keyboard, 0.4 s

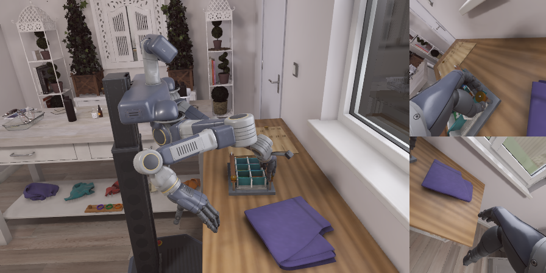R -56 553 649, 0 100 0, 99 0 -14, 96, tips 15 -12 123, 21 106 124, 4 106 125, -13 107 122, -28 104 102. L 255 662 1058, 2 100 4, -42 5 -91, 23, tips 15 -27 124, 24 -65 125, 6 -64 126, -10 -40 66, -22 -39 60. Base. Camera 755, -2 40 92, 100 5 0

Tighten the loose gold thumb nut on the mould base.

L> f1 e30 x20 thumb 3 -29 -12 index -2 13 -5 middle 0 13 -7 ring 0 0 -2 little 1 -1 -1
